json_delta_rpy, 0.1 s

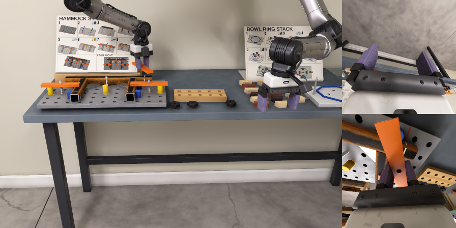R -202 -298 134, 0 0 -100, -32 95 0, 30. L 446 50 180, 0 0 -100, 0 -100 0, 94. Base. Camera 1278 -462 593, -88 18 -44, 20 98 0

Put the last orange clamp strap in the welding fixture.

{"right": {"position": {"x": 3.4, "y": -23.2, "z": 0.4}, "rotation": {"roll": 0.0, "pitch": 0.0, "yaw": -3.8}, "grip": 0.00}}
